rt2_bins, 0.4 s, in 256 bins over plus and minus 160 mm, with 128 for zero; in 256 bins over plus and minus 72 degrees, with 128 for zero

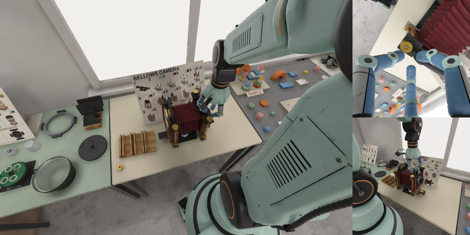R 288 -111 295, 1 0 -100, 100 -7 1, 23, tips 0 -21 145, 16 9 145, -15 9 145. Base. Camera 32 178 771, 50 -26 -83, -46 -89 0

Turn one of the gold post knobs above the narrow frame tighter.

0 173 118 140 127 128 184 198 128 122 130 135 133 131 120 132 131 128 128 128
